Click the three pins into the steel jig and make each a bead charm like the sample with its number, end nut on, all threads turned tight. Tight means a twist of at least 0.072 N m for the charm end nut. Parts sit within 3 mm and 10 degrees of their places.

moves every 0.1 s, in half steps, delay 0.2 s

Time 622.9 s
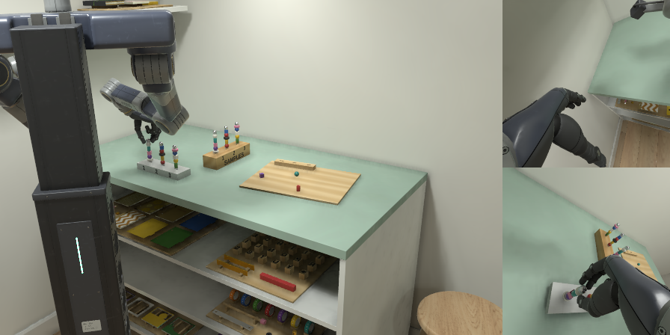C521 R397640697500600500586500550018t514530624i524564626m506562625r490542564l479539559e433601633 L319608662500600500518500402096t515512623i521394624m504394625r487393622l472396602e360609596

Ri500499499r500499501
R500498498500488500500t500498500i500501499m500502500r500499501
R500498498500466500500i500501500r500499501
R500498500500446500500e548512483
R502500500500428500500
R502500498500426500500
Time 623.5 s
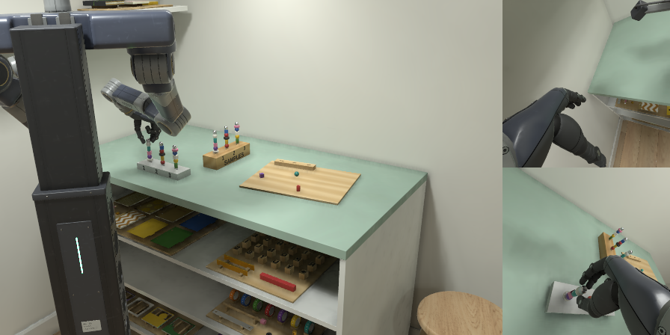C521 R397640697500600500580500560020t515529624i524564625m506564625r490540566l478539560e436602631 L319608662500600500518500402096t515512623i521394624m504394625r487393622l472396602e360609596

R500498498500436500500
R500496498502456502500e536506485
hold
R500500498500496500500
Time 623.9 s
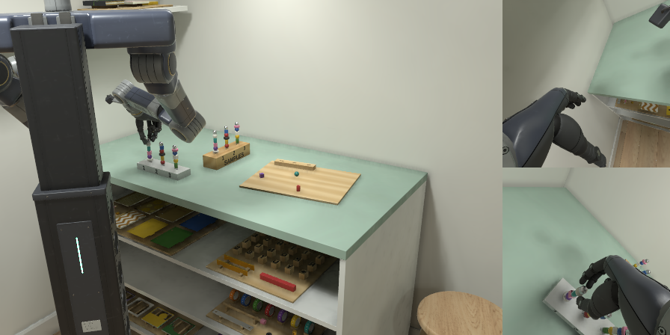C521 R397640697500600500539500592021t515529624i524565626m506564625r490540566l478539560e448606625 L319608662500600500518500402096t515512623i521394624m504394625r487393622l472396602e360608595

hold
Rt500505500i500494499m500496500
hold
Rt500505500i500495500m500496500
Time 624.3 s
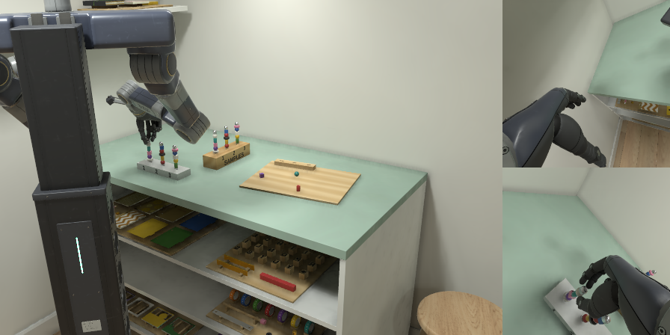C521 R397640697500600500530500595021t515529624i524564626m506564625r490540566l478539560e451606624 L319608662500600500518500402096t515512623i521394624m504394625r487393622l472396602e360609595

Rt500504500i500496500m500496500
Rt500504500i500496500m500496500
Rt500499500i499500500m500496500
Rt501502500i499499500m501500500
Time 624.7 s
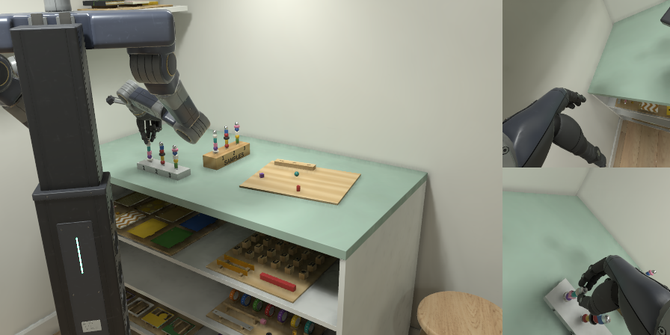C521 R397640697500600500531500595010t515534624i524559625m506560625r490540566l478539560e451606624 L319608662500600500518500402096t515512623i521394624m504394625r487393622l472396602e360609595

Rt501508498i499497499m500499499r500500499l501500499
Rt501514496i499494498m500497498r500500497l501500497
Rt501511496
Rt501511497i499493498m500495498r500500497l501500497
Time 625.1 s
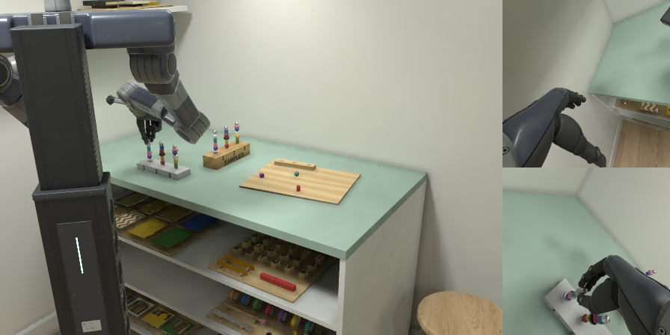C521 R397640697500600500531500595009t515534625i524558626m507558625r490540566l479539560e451606625 L319608662500600500518500402096t515512623i521394624m504394625r487393622l472396602e360609595

R500498498r500500497l501500497
hold
Rt502511496r500500497l500500498
Rm499495498r500501497l500500498
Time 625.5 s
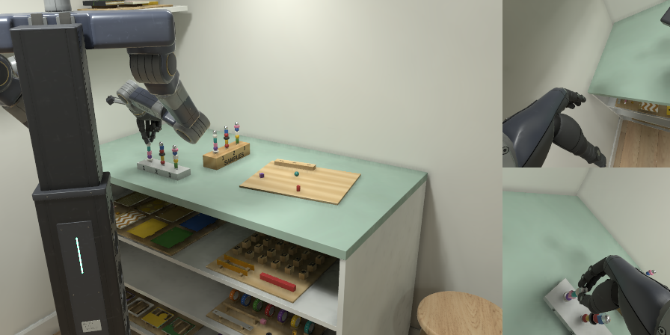C521 R397640697500600500531500595007t514536624i524557626m507558625r490540561l479539555e451606624 L319608662500600500518500402096t515512623i521394624m504394625r487393622l472396602e360609595

Rt502512496l500500498
Rr500501498l500501498
R500498498500522500500t502517494i498491497m500492497
R500500498500562500500t503519493i497490496m500491496r499501499l500501499
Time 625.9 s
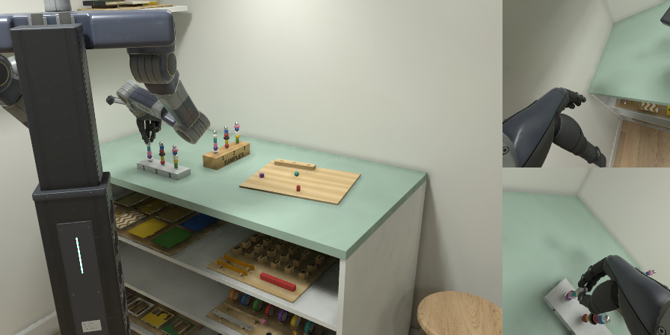C521 R397640697500600500531500595006t515536624i524557626m506558625r490541558l479539553e451606624 L319608662500600500518500402096t515512623i521394624m504394625r487393622l472396602e360609595

R498500498500588500500t503520493i497489496m500491496r499501499l500501499
R496498499500594500500t504521492m499490495e417468543
R498498498500572498500t506522492i498490496m499489495r500501499l500501499
R499498496500534498500t509522491
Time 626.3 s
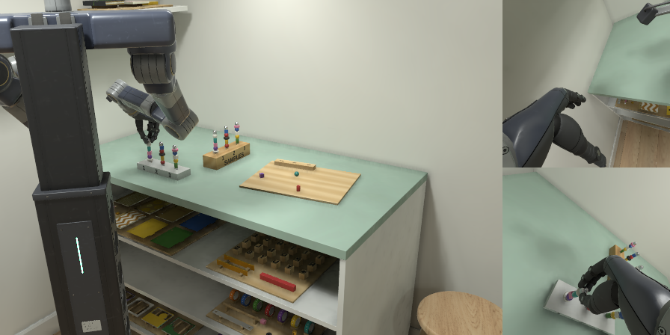C521 R397640697499600500572500569005t511537624i524555625m506558625r490542557l478541551e441604629 L319608662500600500518500402096t515512623i521394624m504394625r487393622l472396602e360609595

Rt510521492m500488494r500501499
hold
hold
Rt507519492m500491495
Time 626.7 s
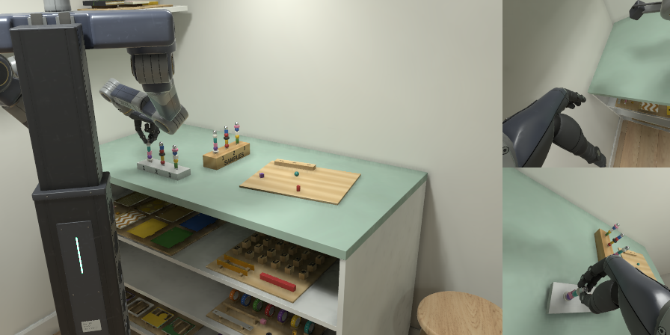C521 R397640697500600500587500550003t512538624i525556625m505557625r490542556l478542551e433601633 L319608662500600500518500402096t515512623i521394624m504394625r487393622l472396602e360609595

R500498500t503510497i498495498m500496498
Rt500499500i500501500m500501500
Rt500498500i500502500m500501500
Rt500497500i500503500m500502500
Rt501497500i500503500m500504500
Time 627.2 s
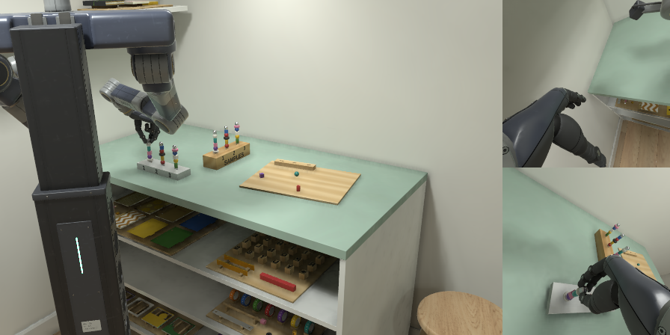C521 R397640697500600500586500550006t512536624i525557626m505558625r490543556l478542551e433600633 L319608662500600500518500402096t515512623i521394624m504394625r487393622l472396602e360609595

Rt501496500i500505500m500505500r500499502l500499502
Rt502497500i499504500r500499503l500499503
Ri499502500m501501500r500498507l501498506
Rl500500504
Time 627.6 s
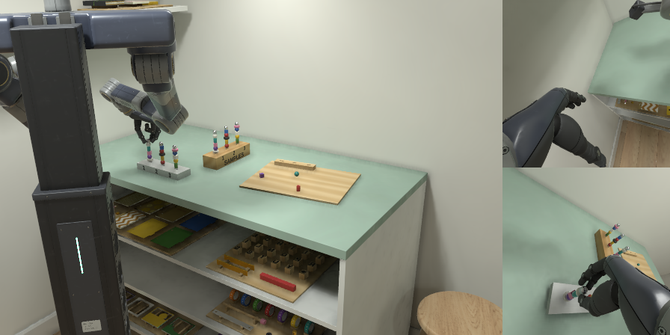C521 R397640697500600500586500550015t513532624i525562626m505562625r490542557l478541552e433600633 L319608662500600500518500402096t515512623i521394624m504394625r487393622l472396602e360609595

Rl500500502
Rr500500502l500500502
Rr500500502
Rt501498501i500501500m500502501r500500502
R500498498500486500500r500500502l501500501
R502498498500460500500t501498500m500502500l501500501
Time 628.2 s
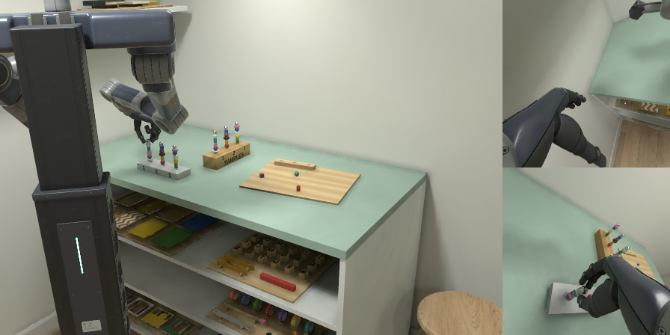C521 R397640697500600500586500550017t514531624i524563626m506563625r490540564l478540557e433600633 L319608662500600500518500402096t515512623i521394624m504394625r487393622l472396602e360609595

R504498497500436502500
R503500495500418502500l500499501e572522467
R501500496500418500500
R499498496500430500500
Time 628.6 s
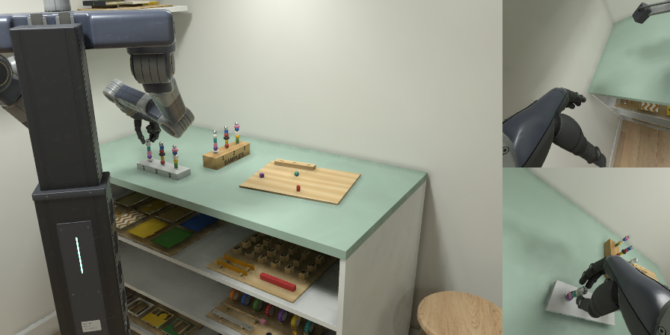C521 R397640697500600500569500572020t515529624i524564626m506565625r490540566l479540559e440604630 L319609662500600500518500402096t515512623i521394624m504394625r487393622l472396602e360609595

R500498498502454500500
R500498498502482500500
hold
Ri499499500
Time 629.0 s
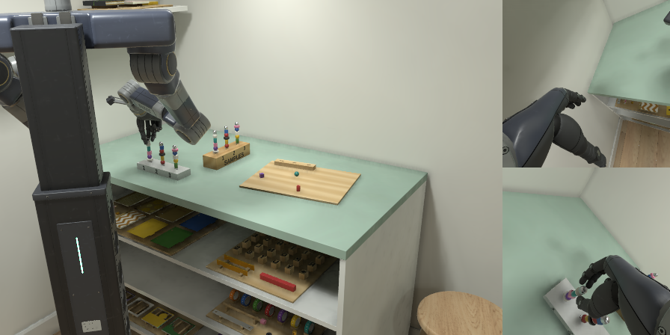C521 R397640697500600500524500597021t515529624i524564626m506565625r490540566l478539559e451607623 L319608662500600500518500402096t515512623i521394624m504394625r487393622l472396602e360608595

Rt500504500i499494500m500495500
hold
Rt500504500i500494500m500495500
Rt500504500i500494500m500495500
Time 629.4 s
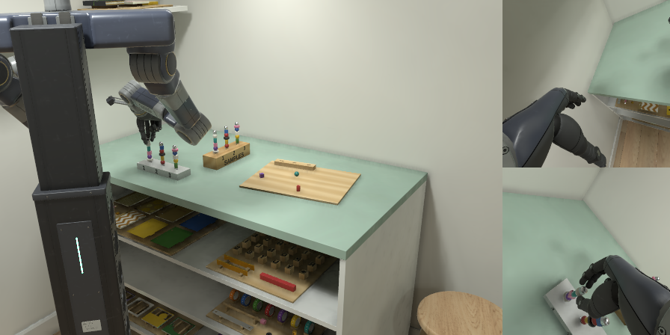C521 R397639697500600500523500597019t515530624i523563626m506564625r490540566l478539559e452607623 L319608662500600500518500402096t515512623i521394624m504394625r487393622l472396602e360608595

Ri500497499m500495500
Rt500499500i500500499m500495500
Rt500503499i500496499m500499499
Rt501509497i499493498m500498498r500500498l501501499
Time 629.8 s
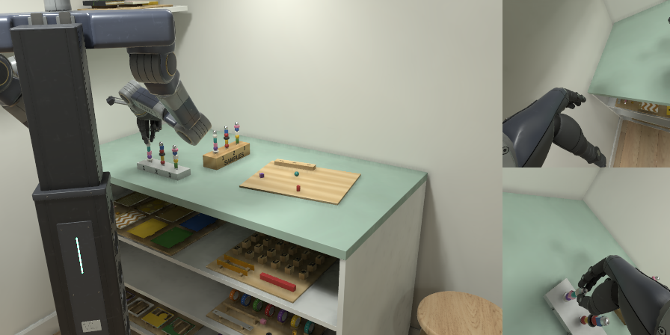C521 R397639697500600500523500597009t515533625i524557626m506558626r490540566l478539559e452607623 L319608662500600500518500402096t515512623i521394624m504394625r487393622l472396602e360608595

Rt501512497m500497498r500500497l501500497
Rl501500497
Rr500500497l501500497
Rm499496498r500500497
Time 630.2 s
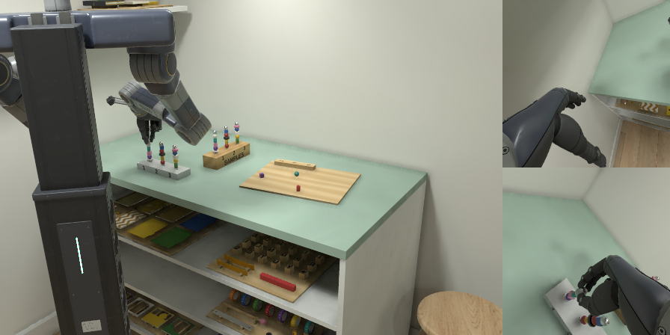C521 R397640697500600500523500597007t515534624i524555625m507557625r490540564l479539558e452607623 L319608662500600500518500402096t515512623i521394624m504394625r487393622l472396602e360608595

Rt501510497m499495498l500500498
Rr500500497l500500498
Rl500500498
Rt501511496i499494498r500501497l500501498
Rl500501498
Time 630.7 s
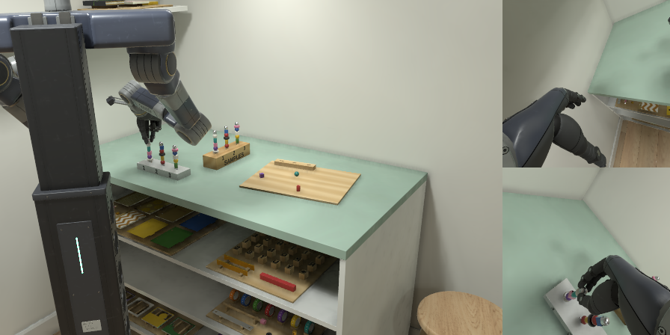C521 R397640697500600500523500597007t515535624i524555625m506557625r490540560l479539554e452607623 L319608662500600500518500402096t515512623i521394624m504394625r487393622l472396602e360608595

R500500498500514500500t502517494i498491497m500492496
R500500500500536500500t502518493i497490496m500491495r500501499l500501499e475490522
R498500500498550500500t502518493
R500498500500554500500i497491497l500501499
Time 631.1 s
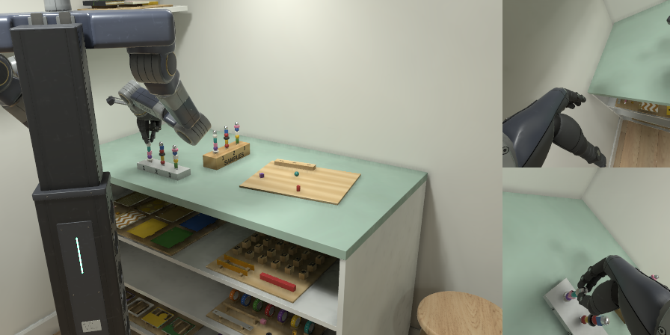C521 R397640697500600500527500596006t515535624i525555625m506557625r490541557l479540552e451607623 L319608662500600500518500402096t515512623i521394624m504394625r487393622l472396602e360608595

R500498498500554500500t504514496i498493498m500492497r499501499
R500498498500554500500m499491496
R500500498500554500500t507515496r499501499
R502500498500554500500t507516495i499496498r500501499
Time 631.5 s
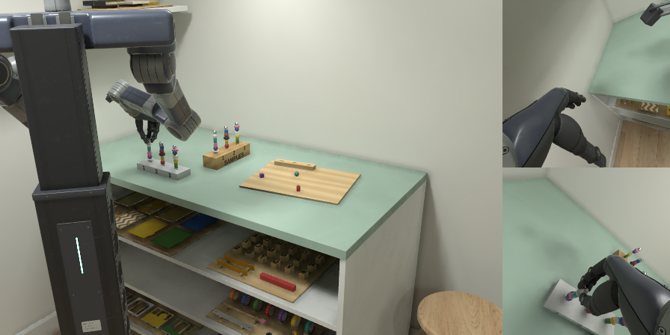C521 R397640697500600500563500578005t511536623i524553625m507558625r490542557l478541551e442604629 L319608662500600500518500402096t515512623i521394624m504394625r487393622l472396602e360608595

R499500496500540500500
R499498496t500514495i500499500m500488495
R502498498500504498500i499496499m500491497
Rt497505498i499494498m500497499
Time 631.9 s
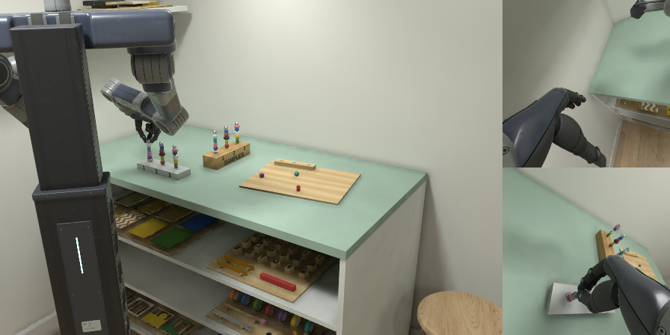C521 R397640697499600500587500549000t520540623i523549624m505557625r490543556l478542551e432601632 L319608662500600500518500402096t515512623i521394624m504394625r487393622l472396602e360609595

Rt498507497i498493497m500498499
Rt499510496i498491497m500496498
Rt499510496i498492497
Rt498503498i499497498m500501499r500499502l500500502
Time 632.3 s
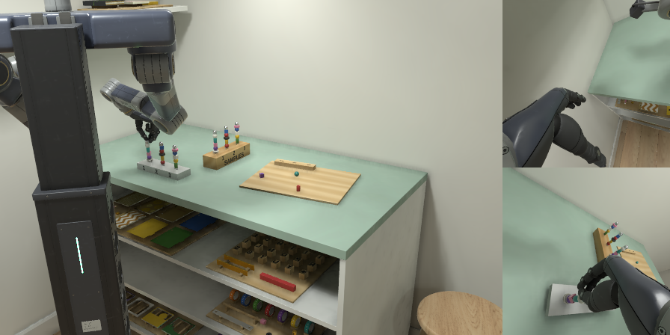C521 R398640698500600500588500547000t518543622i524552625m506551623r490543556l478542551e432601633 L319608662500600500518500402096t515512623i521394624m504394625r487393622l472396602e360609595

Rt497492502i500506500m500508502r500498507l501499503
Rt497487502i501510500m500511502r500498506l500499506
Rt497486503i501509500m500510502l500499504
Rt497488502i499506500r500500502
R499498496t497492501r500500502l500500502
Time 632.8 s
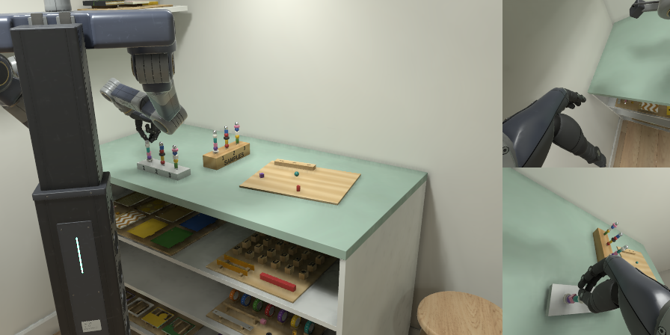C521 R397640698500600500588500547003t517540623i524557625m506558624r490541561l478541554e432600633 L319608662500600500518500402096t515512623i521394624m504394625r487393622l472396602e360609595

Rt499499500r500500502
Rt500502500r500500502
Rr500500502l501500501
hold
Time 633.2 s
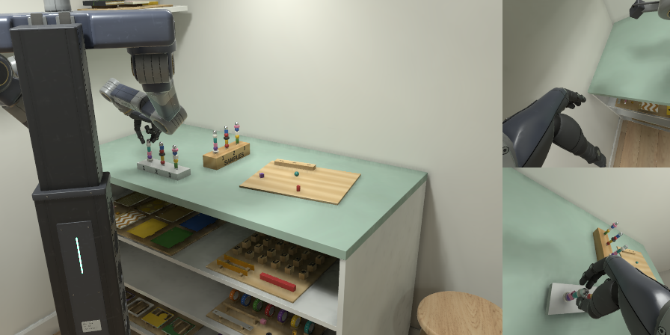C521 R397640697500600500588500548021t514528625i523563625m506563625r490541564l478540558e432601633 L319608662500600500518500402096t515512623i521394624m504394625r487393622l472396602e360609595

hold
R502498498500474502500t500499500i500502500m500501500l500499501e528506496
R501498496500446502500
R503500493500428500500
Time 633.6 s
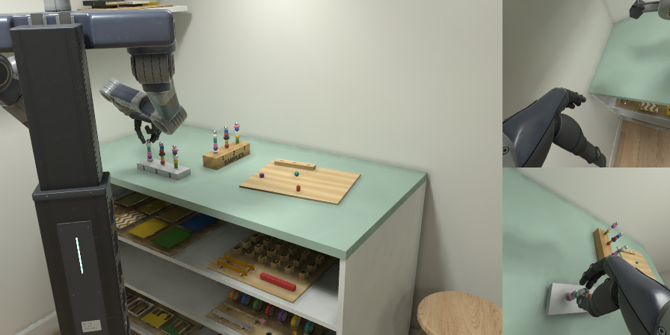C521 R397640697500600500586500550018t515530625i523563625m506564625r490541566l479540559e432601633 L319608662500600500518500402096t515512623i521394624m504394625r487393622l472396602e360608595

R503500493500418500500
R501498494500424500500e564516466
R499498494500438500500
R499498496500466502500
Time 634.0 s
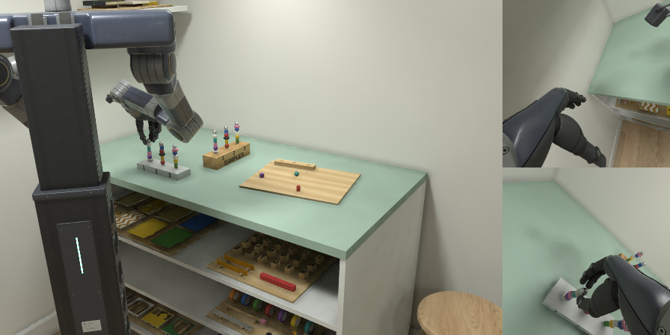C521 R398640696500600500546500589020t514529625i523565625m506564625r490540566l478539559e445606627 L319608662500600500518500402096t515512623i521394624m504394625r487393622l472396602e360609595

R500498498500490502500
hold
Rt501505500i500497500m500496500
Rt501506500i500496500
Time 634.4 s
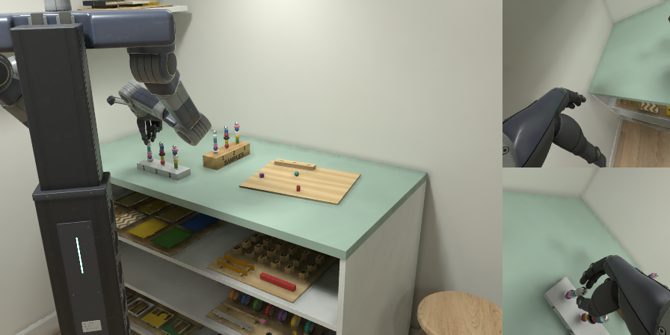C521 R398640696500600500526501597020t514529625i523565625m506564625r490540566l478539559e452607623 L319608662500600500518500402096t515512623i521394624m504394625r487393622l472396602e360608595

Ri500496500m500495500
Rt500505500i500496500m500495500
Rt500505500i500496500m500495500
Rt500500499i500496500m500501500
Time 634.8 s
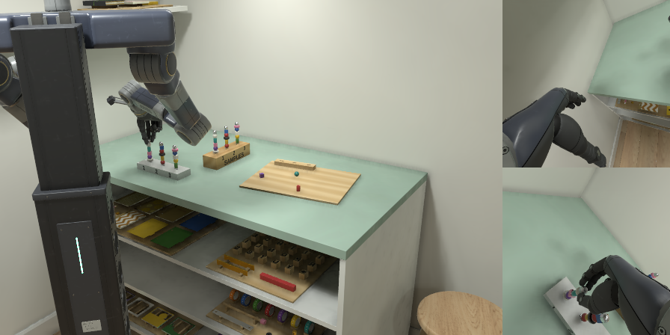C521 R398640696500600500526501597011t515534625i523561625m506560625r490540566l478539559e452607623 L319608662500600500518500402096t515512623i521394624m504394625r487393622l472396602e360608595

Rt500504499i500499500m500499499
Rt500509497i500498499m500496498r500500499l501500499
Rt501512496i499496498m500494497r500500497l501500497
Rm500494498
Rt500510497r500500497l501500497
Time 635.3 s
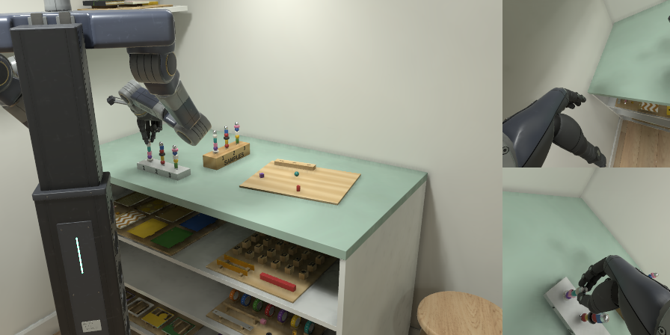C521 R398640696500600500526501597008t515536625i524559626m506559625r490540566l478539559e452607623 L319608662500600500518500402096t515512623i521394624m504394625r487393622l472396602e360608595

Rr500500497l501501498
Rl501501498
Rr500500497l500500498
hold
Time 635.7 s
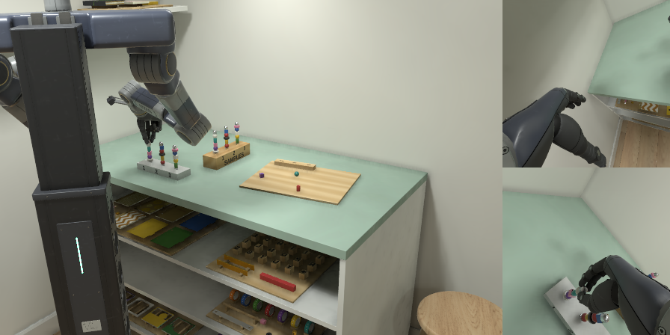C521 R398640696500600500526501597007t516537624i524559625m506558625r490540562l479540555e452607623 L319608662500600500518500402096t515512623i521394624m504394625r487393622l472396602e360608595

Rr500501497l500500498
hold
R500498498500506500500t501512496i499494498m500494497l500501498
R498500498500542500500t501515495i499493498m500492497r499501499
R498500500500582498500m500492496l500501499e433480542
R496500501500600498500t502517494i498493497m499491496r500501499l500501499
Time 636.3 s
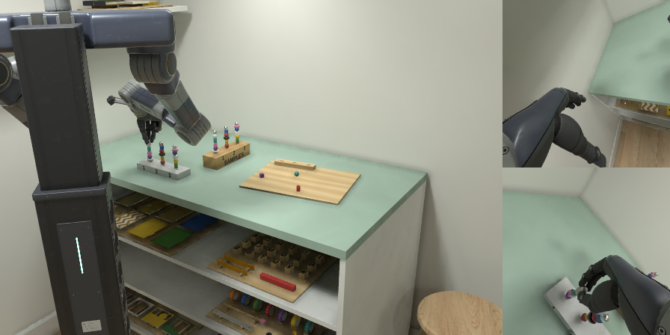C521 R398640696499600500528501596007t516537624i524559625m506558625r490541558l479540552e451607623 L319608662500600500518500402096t515512623i521394624m504394625r487393622l472396602e360608595

R494500501502596498500t504519493i498492497m499490495r500501499
R495498497502560498500t506521492i498491497m499489495
Rt508522492i498491497r500501499
Rt508518493i498492497m500490495
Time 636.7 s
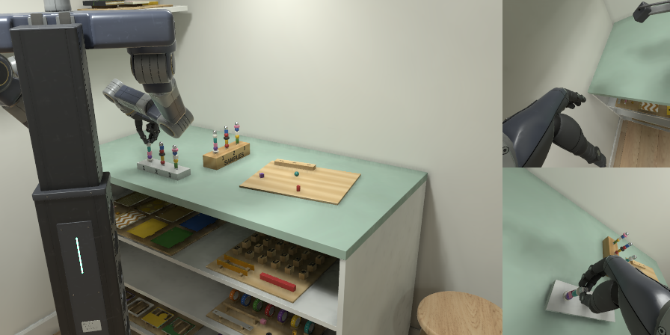C521 R397640697500600500582500557005t512538624i524558625m506558625r490542556l478542551e435602631 L319608662500600500518500402096t515512623i521394624m504394625r487393622l472396602e360609595

Rt506514495i498492497m500492496
hold
Rt506517493i497490496m500491496
Rt503509497i499495498m500496498
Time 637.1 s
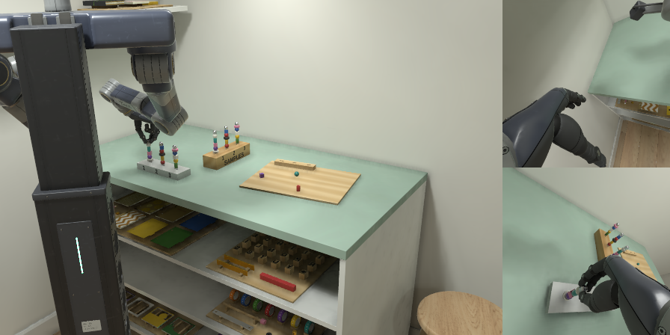C521 R397640696500600500587500550005t514538624i524559625m506557625r490543556l478542551e432601632 L319608662500600500518500402096t515512623i521394624m504394625r487393622l472396602e360609595

Rt500501500i500500501m500499500
Rt500499500i500501500m500502500
Rt500498500i500502500m500503500
Rt500497499i500503499m500504499
Rt500497500i500504500m500504500
Ri500502500m500502500
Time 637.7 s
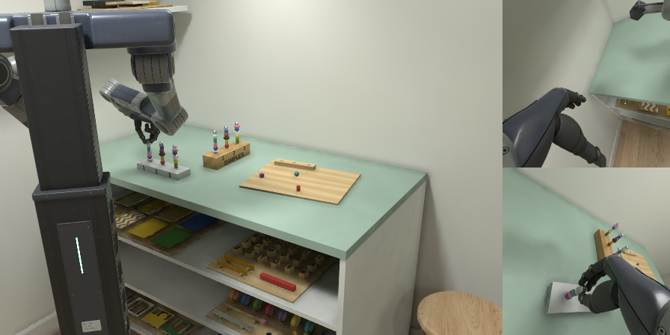C521 R397640696500600500587499550009t513536624i525561626m506559625r490543556l478542551e432601632 L319608662500600500518500402096t515512623i521394624m504394625r487393622l472396602e360609595

Rt501497500i499500500r500498504l500499504
Rm500501500r500499504l500499503
Rt501498500r500498507l501498506
Rl500500503
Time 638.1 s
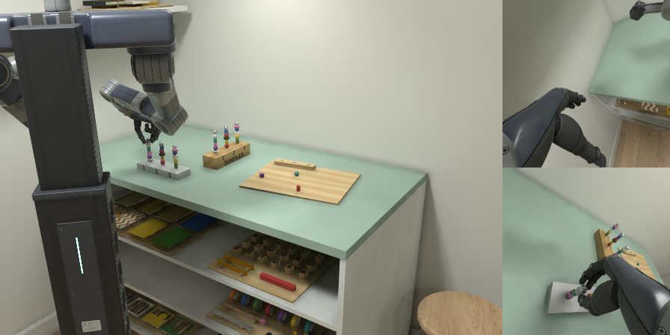C521 R397640696500600500587499550015t513533624i524564625m506562625r490542557l478541551e432601632 L319608662500600500518500402096t515512623i521394624m504394625r487393622l472396602e360609595

Rr500500503l500500503
Rt501499500r500500502l500500502
R500498500500490500500t501498500i500501500m500501500r500500502
R500498500500470500500
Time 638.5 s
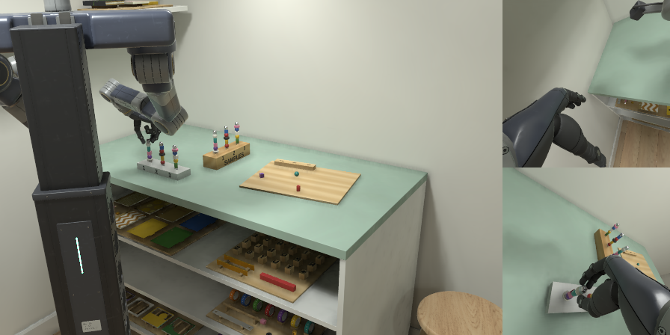C521 R397640696500600500587499550018t514531624i524564625m506563625r490541563l478540557e432601632 L319608662500600500518500402096t515512623i521394624m504394625r487393622l472396602e360609595

R502500500500452500500r500500502l500500501e545512487
R502500500500436502500
R502498500500434502500
R500498498500444500500l501499501
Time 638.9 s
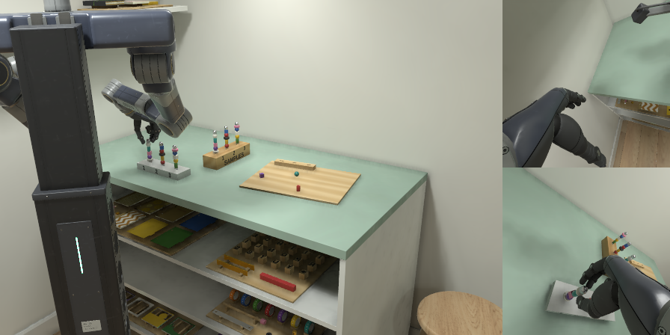C521 R397640697501600500574499567020t515529624i524565625m506564625r490541565l478540558e438603630 L319608662500600500518500402096t515512623i521394624m504394625r487393622l472396602e360609595

R499498496500462500500
R499498496500484500500
hold
hold
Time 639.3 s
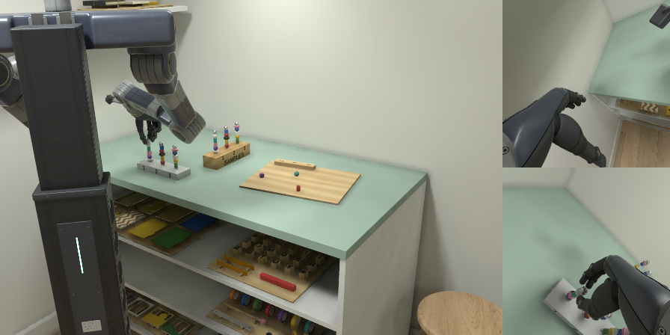C521 R397640697500600500540500591020t515529624i524565625m506564625r490541566l479539560e447606625 L319608662500600500518500402096t515512623i521394624m504394625r487393622l472396602e360609595

Rt500504500i500495500m500496500
hold
Rt500504500i500495500m500496500
Rt500504500i500495500m500496500
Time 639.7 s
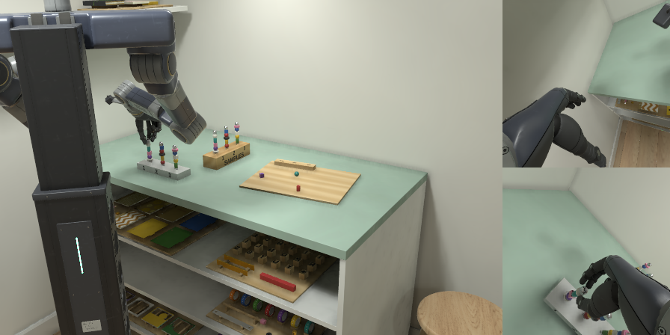C521 R397640697500600500539500592019t515530624i524564625m506563625r490541566l479539560e448607625 L319608662500600500518500402096t515512623i521394624m504394625r487393622l472396602e360609595

Ri500495500m500496500
Rt500504500i500494500m500496500
Rt500503499i499498499m500499499r500500499
Rt501509497i499496498m500498498r500500498l500501498
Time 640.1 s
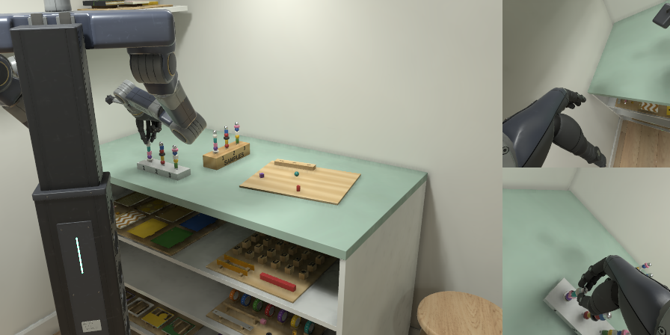C521 R397640697500600500539500592009t515534624i524558626m506559625r490541566l479539560e448607625 L319608662500600500518500402096t515512623i521394624m504394625r487393622l472396602e360609595

Rt501514495i498495497m500495497r500500497l501500497
Ri499493497r500500497l501500497
Rt501513496m499493498r500500497l501500497
Rr500500497
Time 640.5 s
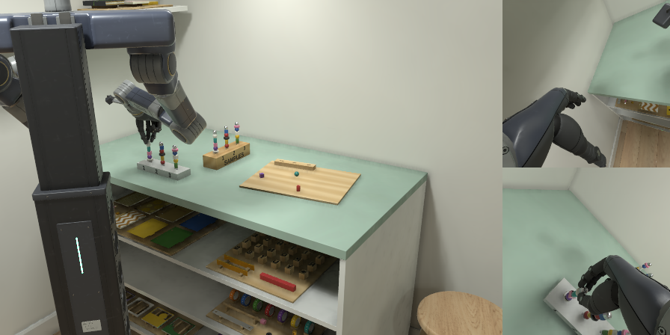C521 R397640697500600500539500592007t515535624i524557625m506558625r490541565l479539558e448607625 L319608662500600500518500402096t515512623i521394624m504394625r487393622l472396602e360609595

Rr500500497l500500498
Rm500494497r500500497l500500498
hold
Rr500501497l500501498
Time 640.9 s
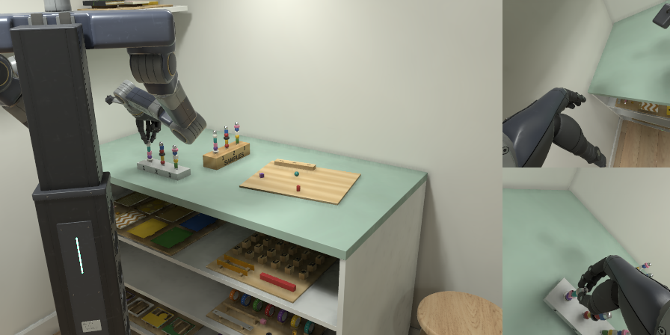C521 R397640697500600500539500592006t515536624i524556625m505558625r490540561l479539555e448607625 L319608662500600500518500402096t515512623i521394624m504394625r487393622l472396602e360609595

hold
R500498498500512500500t502519493i497491497m500491496
R500498498500534500500t502520492i497490496m500490495r499501499l500501499
R498498498502550500500t502521492i497489496r499501499e462484528
